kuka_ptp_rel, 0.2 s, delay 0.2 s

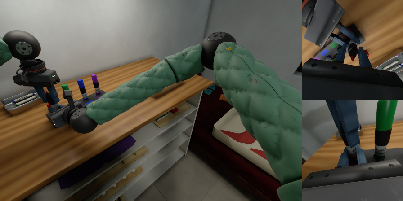R joints 100 2 -111 113 -5 -51 -68, 607 399 57, 52 83 -17, 85 -53 0, 20. L joints 117 73 -107 123 101 -92 44, 607 397 103, -1 -1 -100, 9 100 -1, 34. Torso joints 442. Base. Camera 148 5 436, 80 -1 -59, -1 -100 0

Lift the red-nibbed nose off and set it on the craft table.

R: GRIP(0.5)
L: PTP_REL {A1 -0.32, A2 -0.01, A3 0.37, A4 -0.15, A5 0.30, A6 -0.08, A7 12.06}
L: GRIP(0.0)
